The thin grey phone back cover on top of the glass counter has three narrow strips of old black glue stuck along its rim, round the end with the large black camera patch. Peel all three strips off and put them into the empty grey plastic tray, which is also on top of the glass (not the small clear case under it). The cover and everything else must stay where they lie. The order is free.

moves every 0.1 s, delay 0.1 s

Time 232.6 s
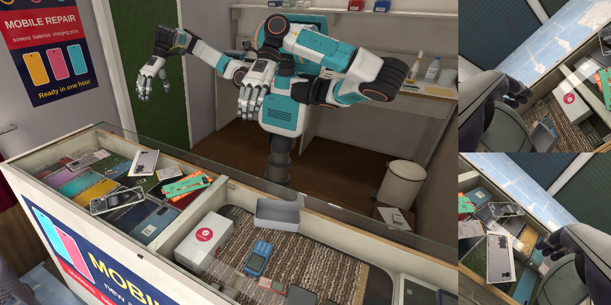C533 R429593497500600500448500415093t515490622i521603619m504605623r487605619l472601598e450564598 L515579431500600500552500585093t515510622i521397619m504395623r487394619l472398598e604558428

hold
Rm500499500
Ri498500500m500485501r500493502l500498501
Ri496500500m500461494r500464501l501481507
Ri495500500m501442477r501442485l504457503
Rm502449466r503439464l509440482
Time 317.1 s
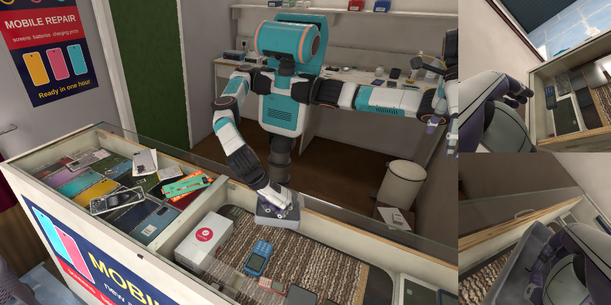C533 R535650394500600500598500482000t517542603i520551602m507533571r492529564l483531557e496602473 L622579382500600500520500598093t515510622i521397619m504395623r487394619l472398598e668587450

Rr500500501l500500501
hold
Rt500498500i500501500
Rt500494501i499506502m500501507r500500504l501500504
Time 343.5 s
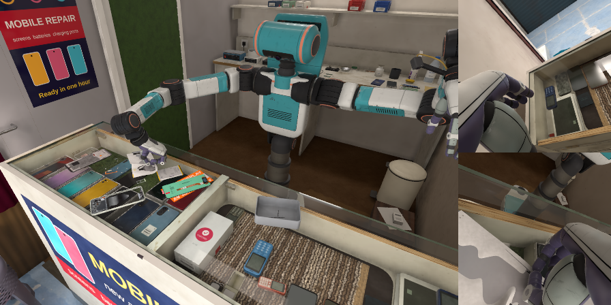C533 R427652459484598491587518547000t517542603i520554603m506536587r492532578l482532571e439601523 L622579382500600500520500598093t515510622i521397619m504395623r487394619l472398598e667587450

hold
Rt500501502
Ri499500501
hold
hold
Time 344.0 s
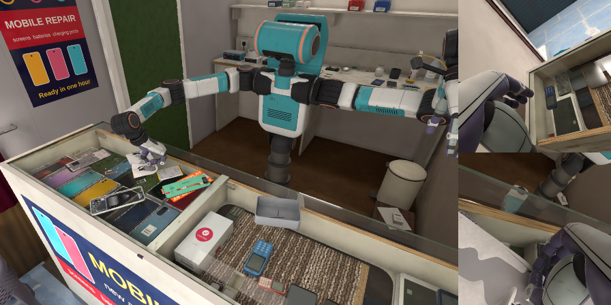C533 R427652459484598491587518547000t517542603i519555603m506536587r492532578l482532571e439601523 L622579382500600500520500598093t515510622i521397619m504395623r487394619l472398598e667587450

Rt501501501
Rt501497501
Rt501499500i500498499m500500499r500499498l501500499
Rt501503498i501495497m500498496r500499496l501499497
Rt502507496i502492495m500498496l501499496
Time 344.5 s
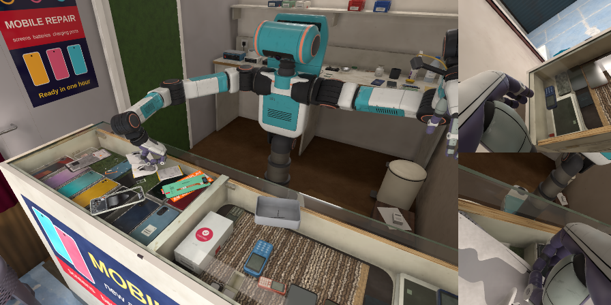C533 R427653459484598491587518547000t517542602i520554602m506536585r492531577l482532569e439601523 L622579382500600500520500598093t515510622i521397619m504395623r487394619l472398598e667587450

Rm500498496r500499496l502499496
Rt501507497m500498496r500499496l502500496
Rm500498496r500499496l502500496
Rt501507497i501493496m500499496r500499496l501499496
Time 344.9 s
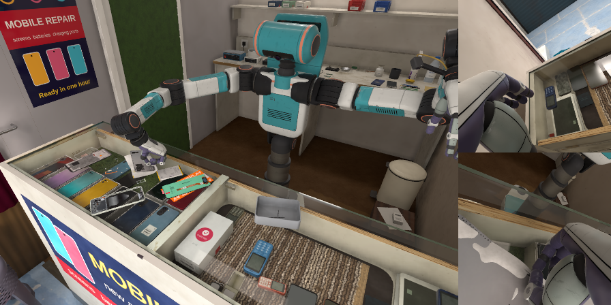C533 R427653459484598491587518547000t517543601i520552601m506533580r492530573l484531564e439601523 L622579382500600500520500598093t515510622i521397619m504395623r487394619l472398598e667587450

Rm500499496r500499496l500499496
Ri501493496m500499496r500499496l500499496
Rm501499496r500499496
Rt502507497m501499496r500499496l500501498
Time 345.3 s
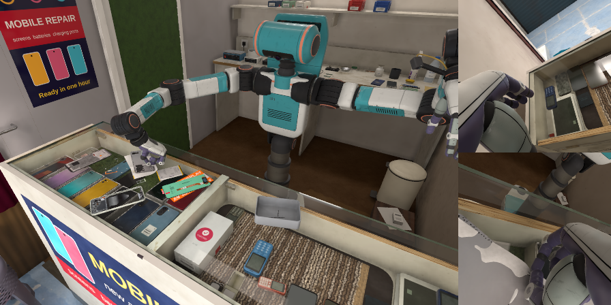C533 R427653459484598491587518547000t517543601i521552602m507532575r492529568l483530559e439601523 L622579382500600500520500598093t515510622i521397619m504395623r487394619l472398598e667587450

Rm500500496r500500496
Rl500501499
Rm500501498r500500497
R500500500m500501498r500500497
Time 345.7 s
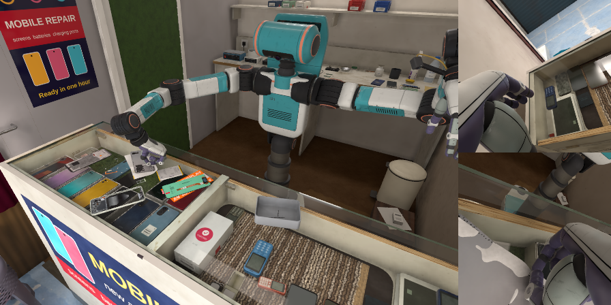C533 R427653459484598491587518547000t517543601i520552602m507532571r492528565l483531557e439601523 L622579382500600500520500598093t515510622i521397619m504395623r487394619l472398598e667587450

R500499500
R500498500m500500499
R500497500
R500496500
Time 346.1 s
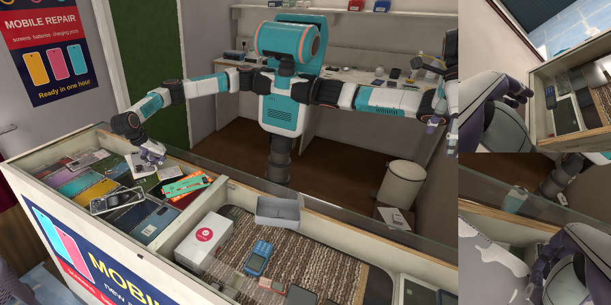C533 R427652459484598491587518547000t517543602i520552602m507533570r492528564l483531557e439601523 L622579382500600500520500598093t515510622i521397619m504395623r487394619l472398598e667587450

R500496501t501508496
R500496501
R500495500
R501495500t502504498i501496497m500499498r500500497l501500498
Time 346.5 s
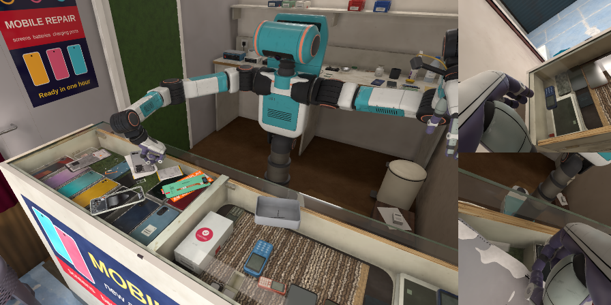C533 R426651459484598491587518547000t517543602i520552602m507532570r492528564l483531557e439600523 L622579382500600500520500598093t515510622i521397619m504395623r487394619l472398598e667587450

R501496500t501499500i500500499m500500499r500500498l501500499
Rm500500503r499501500l501500503
Rt500499500m500501506r499501503l500500506
Rm500501507r499501504l500500506
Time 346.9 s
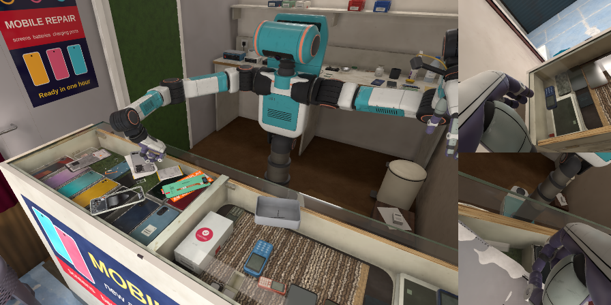C533 R427650459484598491587518547000t517541603i520553602m507532572r492529565l483531558e439600523 L622579382500600500520500598093t515510622i521397619m504395623r487394619l472398598e667587450

Rt500501500m500501505r500501503l500500505
R500499499r500500502
R501499495501499498500t500500501i500501501m500501503r500500503l500501505
R502500491502499497500t500497501i499504501m500501503r499501507l500501506
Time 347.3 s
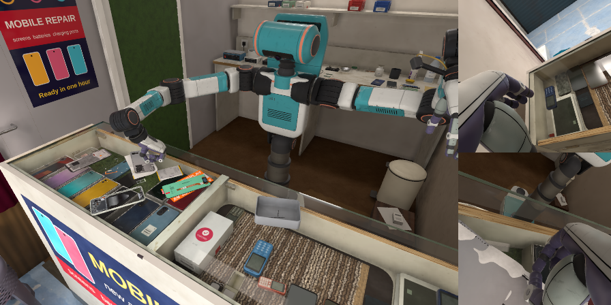C533 R427649458485599492587517547000t517541603i520554602m507533577r492529570l483531562e440600521 L622579382500600500520500598093t515510622i521397619m504395623r487394619l472398598e667587450

R502500490502500497500i499504501m499503509r499502507l500501504
R501501492502500497500i499503501r499502506l500501503
R501502495501499497500m499501505r500501503l500501502
R501502497m500501502l500501504
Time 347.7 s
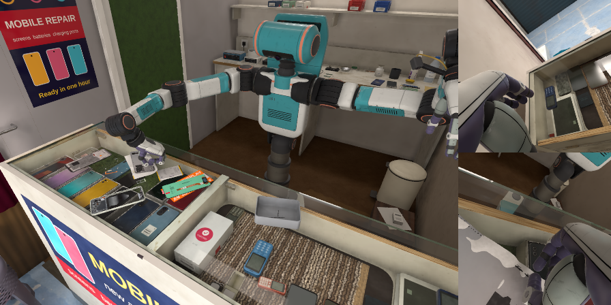C533 R428650454490599494587511548000t517538604i519558603m506536585r491531578l482532567e443600514 L622579382500600500520500598093t515510622i521397619m504395623r487394619l472398598e667587450

Rm500501502
hold
Rm500500501
Rl500500501
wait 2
R500502501
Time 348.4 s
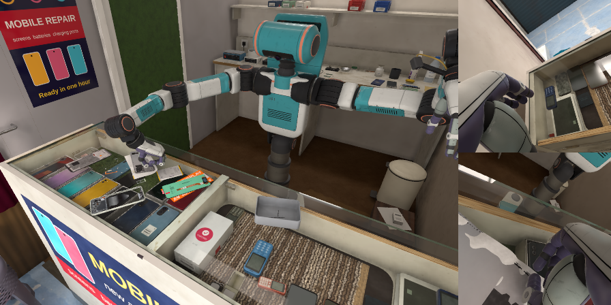C533 R428650454491599494587511548000t517538604i519558604m506536587r491532579l482532570e444600514 L622579382500600500520500598093t515510622i521397619m504395623r487394619l472398598e667587450

R500503501
R500504500
R500504500
R501504500
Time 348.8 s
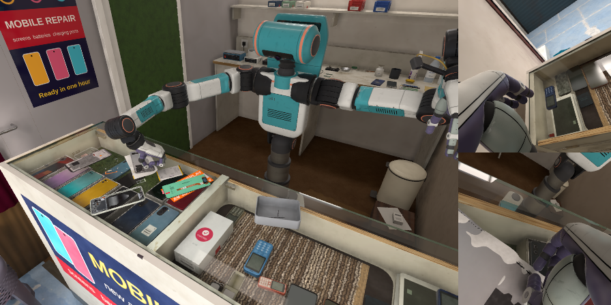C533 R428652454491599494587511549000t517538603i519558604m506536587r491532579l482532570e444601514 L622579382500600500520500598093t515510622i521397619m504395623r487394619l472398598e667587450

R500503501
R500503501t501500501
hold
hold
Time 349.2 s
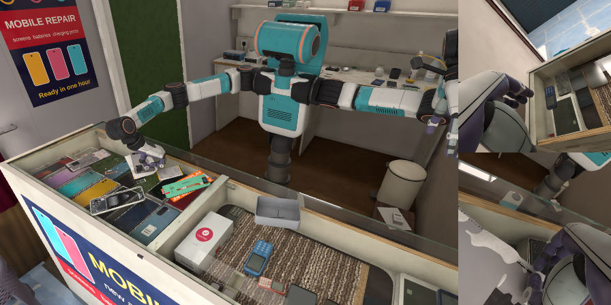C533 R428652454490599494587511549000t517539603i519557603m506536587r491532579l482532570e444601514 L622579382500600500520500598093t515510622i521397619m504395623r487394619l472398598e667587450

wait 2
Ri500501502
Rt501500502
Rt500499502
Rt500499502
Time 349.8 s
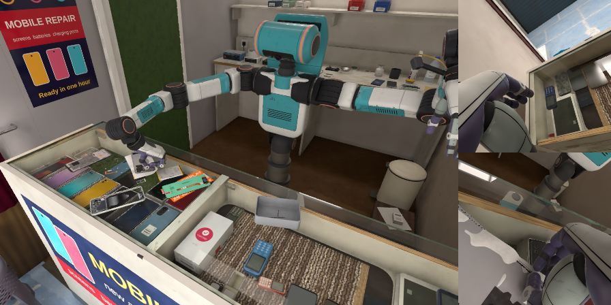C533 R428652454490599494587511549000t518539604i519557603m506536587r491532579l482532570e444601514 L622579382500600500520500598093t515510622i521397619m504395623r487394619l472398598e667587450

hold
R499503500i499502501
Rt500500501i500499500
Rt500503501i501496499
R500504500i501496499
Rt500498501i501496499
